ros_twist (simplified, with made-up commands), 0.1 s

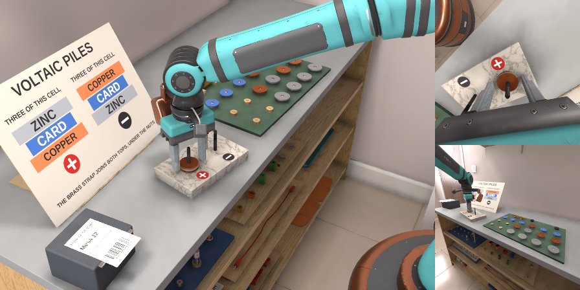R 552 461 51, 0 0 -100, 14 99 0, 58. Camera -182 1039 775, 60 -54 -59, -67 -75 1

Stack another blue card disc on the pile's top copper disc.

twist: {linear: {x: 0.037, y: -0.025, z: 0.130}, angular: {x: 0.00, y: 0.00, z: 0.00}}
gripper: {position: 0.058}
